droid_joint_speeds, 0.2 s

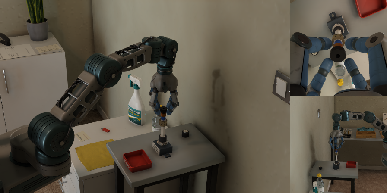R joints 93 -91 46 50 -1 84 -91, 552 -185 204, 0 0 -100, 1 100 0, 40, tips 0 -30 157, 30 0 157, 0 30 157, -30 0 158. Torso joints 549. Base. Camera -509 -1151 1028, 62 63 -47, 71 -70 1

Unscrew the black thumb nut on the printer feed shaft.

[-0.10, 0.10, -0.06, 0.13, 0.04, -0.06, 1.93, 0.74, 0.000, 0.000, 0.000, 0.000, 0.000, 0.000, 0.000, 0.000, 0.000, 0.000, 0.000, 0.000, 0.001, 0.000, 0.000, 0.00]
